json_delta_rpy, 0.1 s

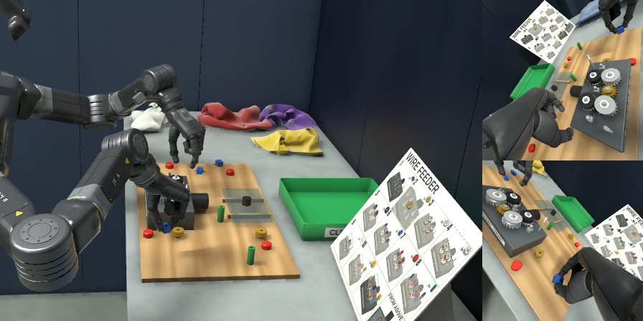R 456 -184 90, 0 0 -100, 94 35 -1, 3, tips 15 33 124, 17 58 125, 6 44 65, -9 41 58, -21 40 52. L 524 128 108, 0 0 -100, -73 68 0, 22, tips 15 -21 124, 15 -73 125, 6 -43 74, -10 -40 66, -21 -39 60. Base. Camera 340 -1445 762, 19 91 -38, 98 -18 8

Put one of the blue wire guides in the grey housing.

{"right": {"position": {"x": 4.2, "y": 20.8, "z": 7.0}, "rotation": {"roll": -0.1, "pitch": 0.0, "yaw": 8.0}, "grip": 0.00}, "left": {"position": {"x": 9.2, "y": 22.1, "z": -4.1}, "rotation": {"roll": -0.1, "pitch": 0.1, "yaw": 2.8}, "grip": 0.17, "index": {"index_x": 0.1, "index_y": 1.6, "index_z": 0.0}}}
